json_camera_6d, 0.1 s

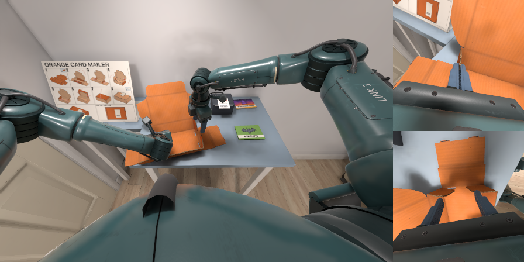R 11 -32 578, -2 61 79, 39 74 -55, 69. L -193 16 594, -40 -18 90, 91 -24 35, 2. Base. Head -11 49. Camera 515, 0 -66 -75
{"right": {"position": [0.011, -0.032, 0.578], "rotation": [0.922, -0.295, 0.252, 0.387, 0.738, -0.552], "gripper": 0.069}, "left": {"position": [-0.193, 0.016, 0.594], "rotation": [-0.152, -0.954, -0.260, 0.905, -0.240, 0.350], "gripper": 0.002}, "base": [0.000, 0.000, 0.000], "head": [-0.199, 0.849]}

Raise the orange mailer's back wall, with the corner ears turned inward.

{"right": {"position": [0.012, -0.026, 0.575], "rotation": [0.957, -0.232, 0.174, 0.290, 0.761, -0.580], "gripper": 0.069}, "left": {"position": [-0.192, 0.018, 0.595], "rotation": [-0.151, -0.949, -0.278, 0.904, -0.246, 0.349], "gripper": 0.000}, "base": [0.000, 0.000, 0.000], "head": [-0.202, 0.847]}
